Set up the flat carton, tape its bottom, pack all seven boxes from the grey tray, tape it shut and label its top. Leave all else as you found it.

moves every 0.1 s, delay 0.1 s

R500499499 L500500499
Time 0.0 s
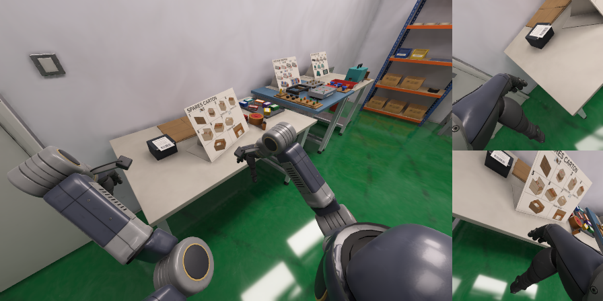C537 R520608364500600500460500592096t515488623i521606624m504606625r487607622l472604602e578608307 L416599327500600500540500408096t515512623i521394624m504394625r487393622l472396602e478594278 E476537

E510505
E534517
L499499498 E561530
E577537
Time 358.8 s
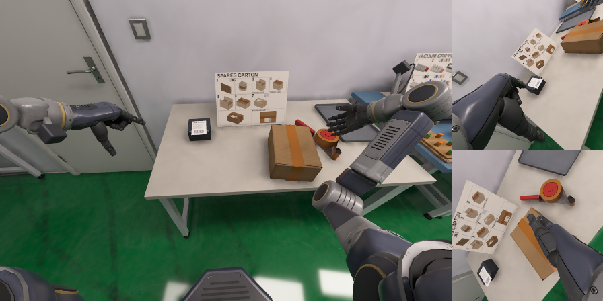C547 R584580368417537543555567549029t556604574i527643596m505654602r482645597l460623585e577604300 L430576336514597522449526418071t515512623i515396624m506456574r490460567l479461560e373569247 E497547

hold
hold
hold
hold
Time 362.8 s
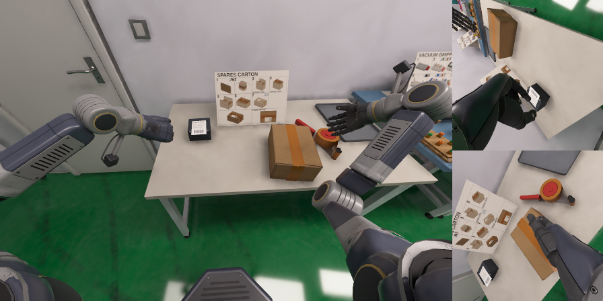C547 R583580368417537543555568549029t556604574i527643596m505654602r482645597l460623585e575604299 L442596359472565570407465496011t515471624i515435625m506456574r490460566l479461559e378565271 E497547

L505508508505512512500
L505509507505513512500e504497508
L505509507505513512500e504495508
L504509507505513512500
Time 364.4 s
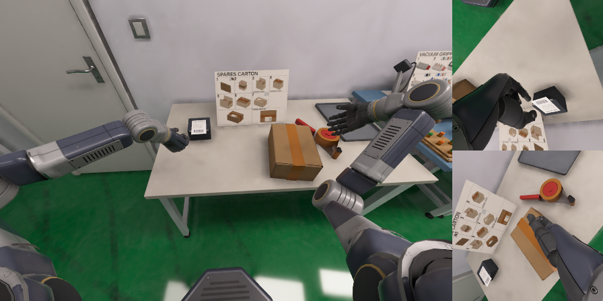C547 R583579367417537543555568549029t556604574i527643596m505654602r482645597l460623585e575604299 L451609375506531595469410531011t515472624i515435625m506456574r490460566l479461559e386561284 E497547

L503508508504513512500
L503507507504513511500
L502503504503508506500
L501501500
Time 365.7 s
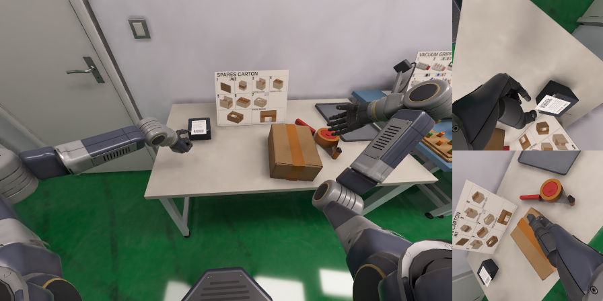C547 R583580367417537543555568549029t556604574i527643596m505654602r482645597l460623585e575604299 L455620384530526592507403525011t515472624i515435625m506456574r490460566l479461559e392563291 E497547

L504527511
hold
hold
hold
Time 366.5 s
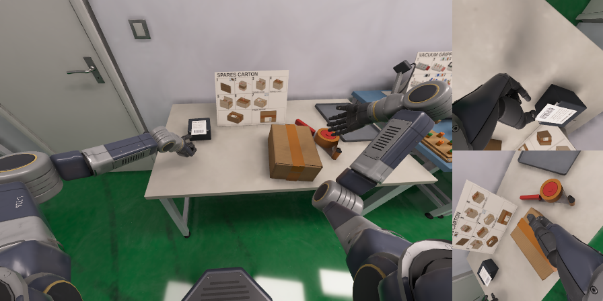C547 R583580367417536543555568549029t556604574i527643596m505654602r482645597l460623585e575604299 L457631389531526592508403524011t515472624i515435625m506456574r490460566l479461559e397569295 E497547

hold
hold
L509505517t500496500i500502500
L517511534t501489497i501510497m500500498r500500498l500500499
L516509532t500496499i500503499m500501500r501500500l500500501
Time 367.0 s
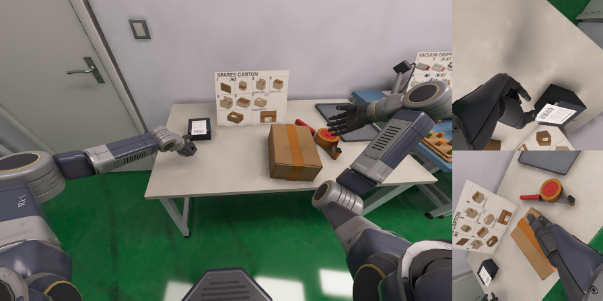C547 R583580367417537543555567549029t556604574i527643596m505654602r482645597l460623585e575604299 L458631393531525592508403524011t515471624i515436625m506456574r490460566l479461559e400570297 E497547

L510503523t501490497i501509497m500500498r500500498l500500499
L506500517500500500500t500502501i500498501m500500501r500500501l500500501
L504500514t501494499i501505499m500500498r499500499l500499498
L502500508t501489496i502511496m500500497r500500497l501500497
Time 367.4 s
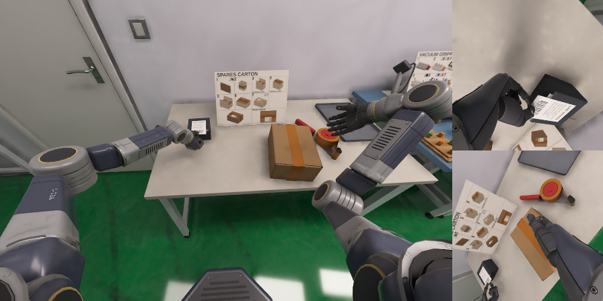C547 R583580367417537542555568549029t556604574i527643596m505654602r482645597l460623585e575604299 L464634404531526591508403525000t516462622i516444623m506456573r490460565l479461559e410573303 E497547

L501500502t499505502i499495502m500500501r500500501l500500501
Lt499509503l500500502
Lt499511503i498489503m500500502r500500502l500500502
Lt499498501i498491503m500500501r500500501
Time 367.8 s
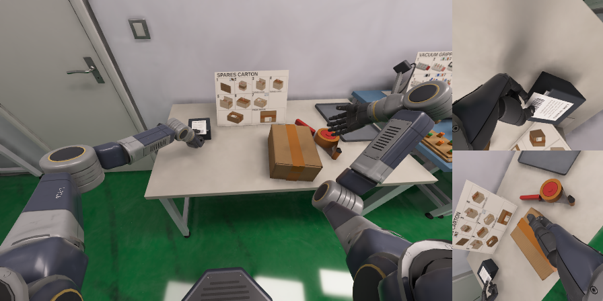C547 R583580367417536543555568549029t556604574i527643596m505654602r482645597l460623585e575604299 L464634407531526592508403525000t515465624i517445623m506457573r490460565l479461559e413574305 E497547

Lt500493500i500498501
Li500501500
Lt500493499
Lt500498499i500505499
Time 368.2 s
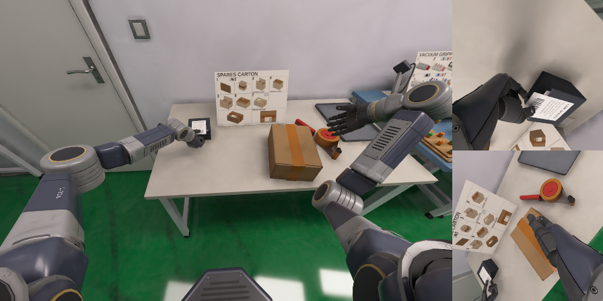C547 R583580367417536542555568549029t556604574i527643596m505654602r482645597l460623585e575604299 L464635407531526591508403525000t515462625i515437626m506457574r490460566l479461559e413574305 E497547

Lt501494498i501508498m500500499r500500499l500500499
Lt501491497i502511497m500500497r500500497l501500497
Lt501489496i502510496
Li501506498m500500497r500500497l501499497
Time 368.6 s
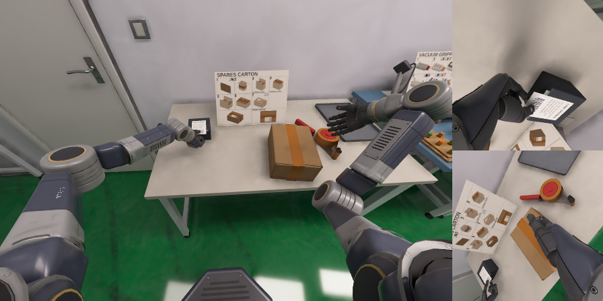C547 R583580367417536543555568549029t556604574i527643596m505654602r482645597l460623585e575604299 L464634407531526591508403524000t515459624i516445624m506457573r490460565l479461558e413574305 E497547

Li501506498m500500497r500500497l501500498
Lm500500497r500500497l500500498
Lm500500497r500500497l500500498
Lm500500497r500500497l500500498
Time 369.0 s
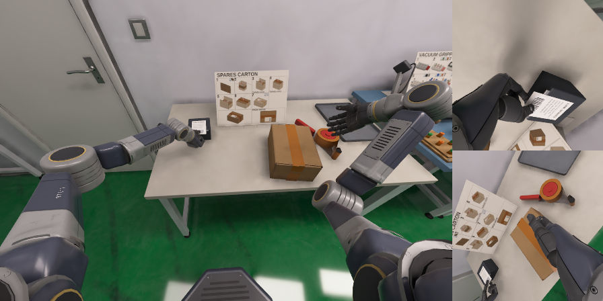C547 R583580367417536543555568549029t556604574i527643596m505654602r482645597l460623585e575604299 L464634407531526592508403524000t515459624i517447624m507456569r490460561l479461555e413574305 E497547

Lm500500497l500499498
Lm500500497r500499498l500499498
Lm500500497
Lm500499498l500499499
Lm500499498r499499499
L499499498l500499499
L497495492r499499499
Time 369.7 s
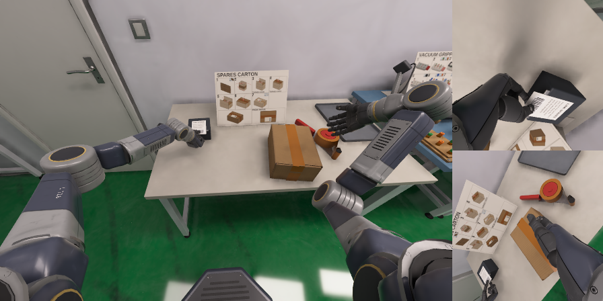C547 R583580367417536543555568549029t556604574i527643596m505654602r482645597l460623585e575604299 L464634407531526592508403524000t515459624i517447624m507455563r490459557l478459551e413574305 E497547

L494491485r500498499
L492487479i501507497e482488492
L492482478
L493480477
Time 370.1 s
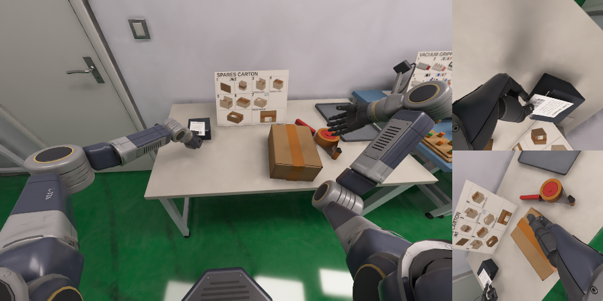C547 R583580367417536542555568549029t556604574i527643596m505654602r482645597l460623585e575604299 L462631402531526592508403525000t515457623i517446624m507455563r490457556l478458551e407571302 E497547

L492478475
L491476473
L490476470
L489474467e477480480
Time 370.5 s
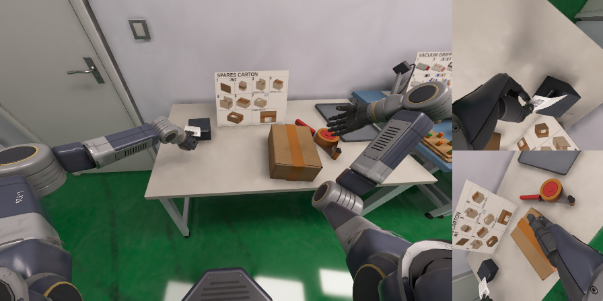C547 R583580367417536542555568549029t556604574i527643596m505654602r482645597l460623585e575604299 L459622391531526591508403525000t515457623i517446624m507455563r490457556l478458551e398565296 E497547

L488473464
L488473463
L489474466
L493484479
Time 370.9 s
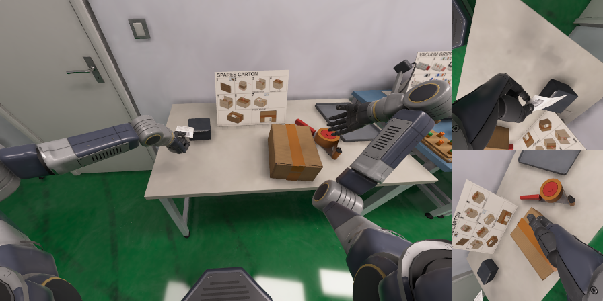C547 R583580367417536542555568549029t556604574i527643596m505654602r482645597l460623585e575604299 L454611376531526592508403525000t515457623i517446624m507455563r490457556l478458551e387556286 E497547

hold
L500500499t503493498
hold
R502501500 L500499499
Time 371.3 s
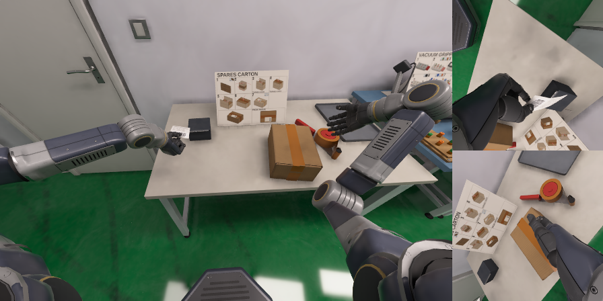C547 R583580368417537542555568549029t556604574i527643596m505654602r482645597l460623585e575604299 L452607371531526591508403525000t515457623i517446624m507455563r490457556l478458551e385553282 E497547

R515512504
R528524509
R531532510
R525536508
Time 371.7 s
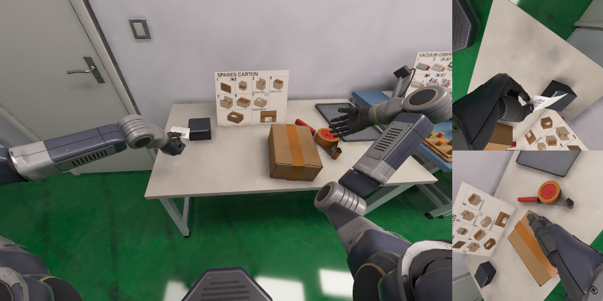C547 R590585370417537542555568549029t556604574i527643596m505654602r482645597l460623585e578604298 L452607371531526591508403525000t515457623i517446624m507455563r490457556l478458551e385553282 E497547

R513542504501501500500
R502546501
R494547500500501500500
R491547500
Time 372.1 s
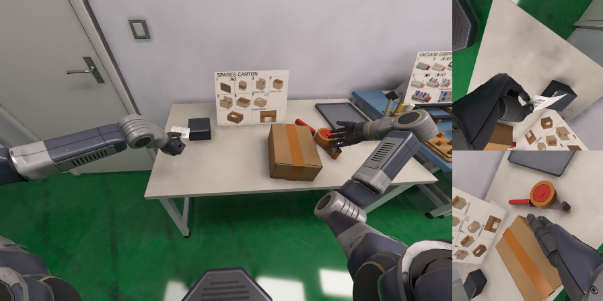C547 R596603372417536543555567550029t556604574i527643596m505654602r482645597l460623585e576611292 L452607371531526591508403525000t515457623i517446624m507455563r490457556l478458551e384553282 E497547

R490548500
R490544500
R493527500
hold
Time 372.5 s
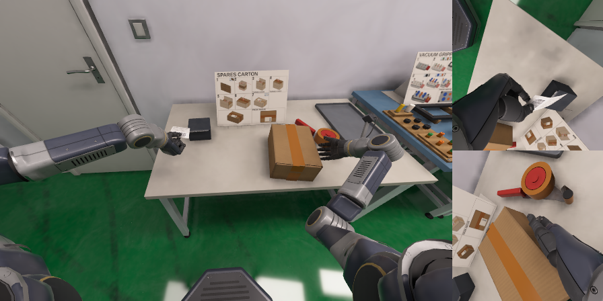C547 R592624373417536543555568549029t556604574i527643596m505654602r482645597l460623585e570619285 L452607371531526591508403525000t515457623i517446624m507455563r490457556l478458551e384553282 E497547

hold
hold
hold
R499499499
hold
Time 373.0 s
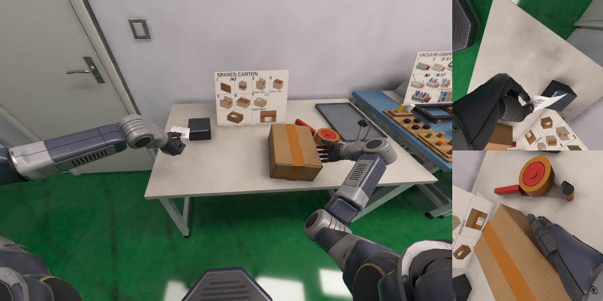C547 R592626373417536543555568549029t556604574i527643596m505654602r482645597l460623585e569620284 L452607371531526591508403525000t515457623i517446624m507455563r490457556l478458551e384553282 E497547

R499499499
hold
hold
R490499500
R480499502
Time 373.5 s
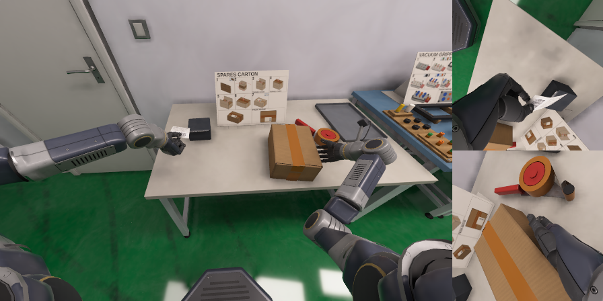C547 R591626373417536543555568549029t556604574i527643596m505654602r482645597l460623585e569620284 L452607371531526591508403525000t515457623i517446624m507455563r490457556l478458551e384553282 E497547

R475499501500499500500
R475499500500498500500
R471500498500497500500
R463500497500496501500
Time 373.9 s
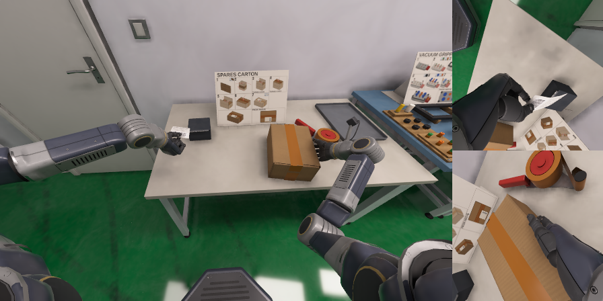C547 R581626374417537542555567550031t556604574i527645595m505655600r482646596l460623585e565622283 L452607371531526591508403525000t515457623i517446624m507455563r490457556l478458551e384553282 E497547

R458499496500495501500m499498502r500499502
R456499496500494501500
R456500496500494501500m499497503r500499501
R457500496500494501500
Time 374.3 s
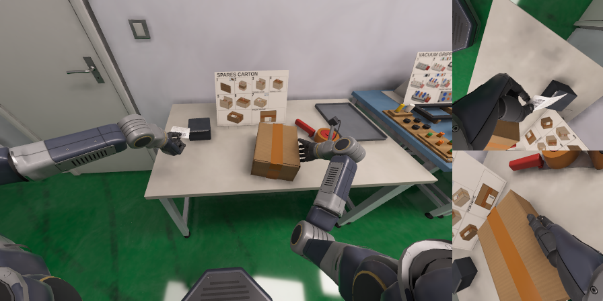C547 R564626372415537537552567553031t556604574i527645594m504654600r482645598l460623585e559625279 L452607371531526591508403525000t515457623i517446624m507455563r490457556l478458551e385553282 E497547

R457499496500494501500i500498503
R457499496500494501500m499498503r500499500
R457500496500495501500m500498503r500503496
R458500496500495501500i501496505
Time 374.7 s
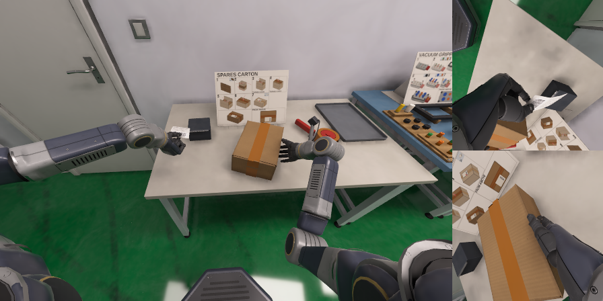C547 R546626371412537531548567556031t556604574i527646594m504654602r483640603l460623585e554627275 L452607371531526591508403525000t515457623i517446624m507455563r490457556l478458551e384553282 E497547

R458500496500495501500i501495506
R458500496500496501500i500495506m500499501
R458499495i500495506m500500499
R458499494i500495506m500501498
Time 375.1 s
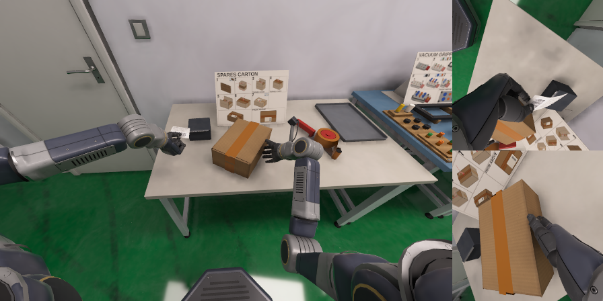C547 R528626369411537527545567558029t556604574i527644596m504652604r483642601l460623585e551628272 L452607371531526591508403525000t515457623i517446624m507455563r490457556l478458551e385553282 E497547

R458500494
R458500495m500501499
R458499495i500497503
R458499495
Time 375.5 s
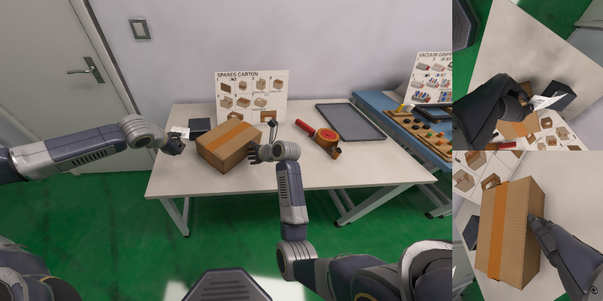C547 R510626367411537526545567558029t556604574i527643598m504653602r483642601l460623585e547629270 L452607371531526591508403525000t515457623i517446624m507455563r490457556l478458551e385553282 E497547

R458500494
R459499494
R458499495501498501500
R454499496i504494508
